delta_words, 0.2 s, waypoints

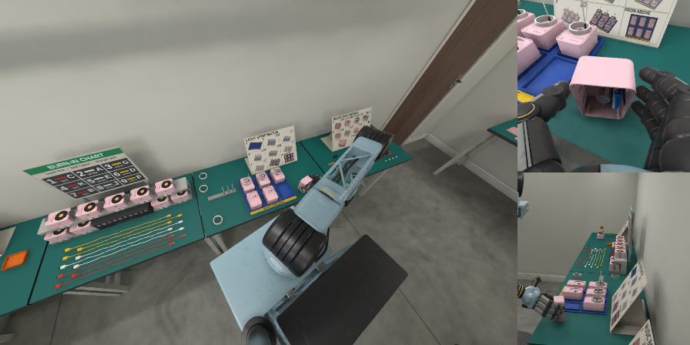R 353 1057 692, -61 45 66, 75 4 66, 98, tips 0 -62 176, 30 60 178, 0 59 178, -30 59 178. Camera 1935, 0 80 60, 100 0 0

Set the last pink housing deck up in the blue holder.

R left 4 up 2 away 4 tipnear 8 tipright 6 open 3t500499500i500501500m500502500r500501500
